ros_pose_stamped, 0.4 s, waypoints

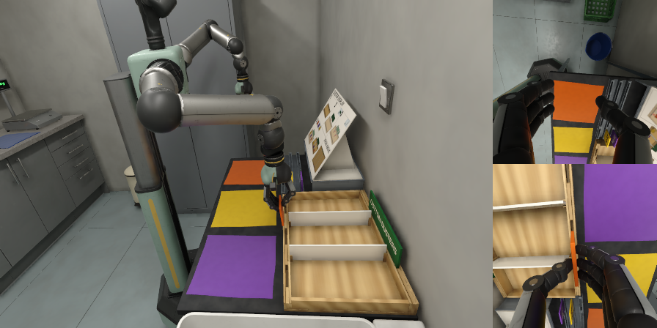R 383 -489 158, 6 0 -100, -96 26 -6, 1, tips 0 -10 144, 23 9 147, 0 9 147, -23 9 147. L 401 233 272, 0 0 -100, 96 -27 0, 65, tips 0 42 145, 23 -40 147, 0 -40 147, -23 -40 147. Base. Camera 216 -1206 682, 9 89 -45, 98 -16 -11
right_pose: {position: {x: 0.3835, y: -0.4889, z: 0.1583}, orientation: {x: -0.606, y: 0.795, z: -0.019, w: 0.023}}
right_gripper: {position: 0.0008}
right_thumb: {thumb_x: 0.0000, thumb_y: -0.0096, thumb_z: 0.1441}
right_index: {index_x: 0.0230, index_y: 0.0087, index_z: 0.1468}
right_middle: {middle_x: 0.0000, middle_y: 0.0089, middle_z: 0.1466}
right_ring: {ring_x: -0.0230, ring_y: 0.0090, ring_z: 0.1467}
left_pose: {position: {x: 0.4010, y: 0.2327, z: 0.2716}, orientation: {x: 0.796, y: 0.606, z: 0.003, w: 0.000}}
left_gripper: {position: 0.0646}
left_thumb: {thumb_x: 0.0000, thumb_y: 0.0422, thumb_z: 0.1449}
left_index: {index_x: 0.0230, index_y: -0.0401, index_z: 0.1467}
left_middle: {middle_x: 0.0000, middle_y: -0.0401, middle_z: 0.1467}
left_ring: {ring_x: -0.0230, ring_y: -0.0401, ring_z: 0.1467}
base: {forward: 0.0000, left: 0.0000, turn_left: 0.000}

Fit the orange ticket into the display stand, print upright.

right_pose: {position: {x: 0.3484, y: -0.6310, z: 0.1503}, orientation: {x: -0.607, y: 0.795, z: 0.005, w: 0.000}}
right_gripper: {position: 0.0000}
right_thumb: {thumb_x: 0.0000, thumb_y: 0.0042, thumb_z: 0.1376}
right_index: {index_x: 0.0230, index_y: -0.0003, index_z: 0.1428}
right_middle: {middle_x: 0.0000, middle_y: 0.0003, middle_z: 0.1430}
right_ring: {ring_x: -0.0230, ring_y: -0.0001, ring_z: 0.1430}
left_pose: {position: {x: 0.4011, y: 0.2328, z: 0.2715}, orientation: {x: 0.796, y: 0.606, z: 0.003, w: 0.001}}
left_gripper: {position: 0.0645}
left_thumb: {thumb_x: 0.0000, thumb_y: 0.0418, thumb_z: 0.1455}
left_index: {index_x: 0.0230, index_y: -0.0396, index_z: 0.1467}
left_middle: {middle_x: 0.0000, middle_y: -0.0396, middle_z: 0.1467}
left_ring: {ring_x: -0.0230, ring_y: -0.0396, ring_z: 0.1467}
base: {forward: 0.0000, left: -0.0001, turn_left: 0.000}
